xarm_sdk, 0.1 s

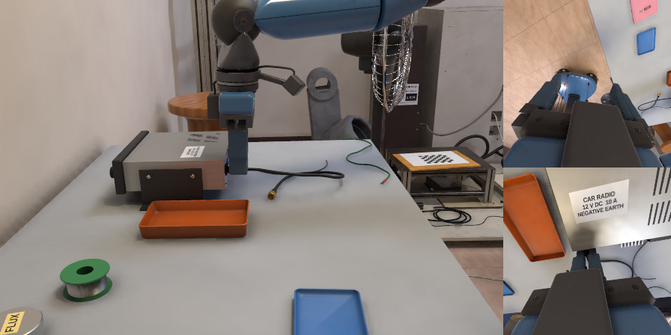R 514 -558 60, 2 -3 -100, -83 -56 0, 10. L 634 -58 274, 0 0 -100, 0 -100 0, 94. Camera 1099 -97 311, -76 -56 -33, -59 81 -3
right.set_servo_cartesian([514.0, -558.1, 59.6, -180.0, -1.8, -56.1])
right.set_gripper_position(91)
left.set_servo_cartesian([634.5, -57.8, 273.7, 180.0, 0.0, 0.0])
left.set_gripper_position(850)

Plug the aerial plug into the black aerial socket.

right.set_servo_cartesian([513.7, -557.3, 60.1, -180.0, -2.8, -56.2])
right.set_gripper_position(5)
left.set_servo_cartesian([635.3, -59.5, 273.3, 180.0, 0.0, 0.0])
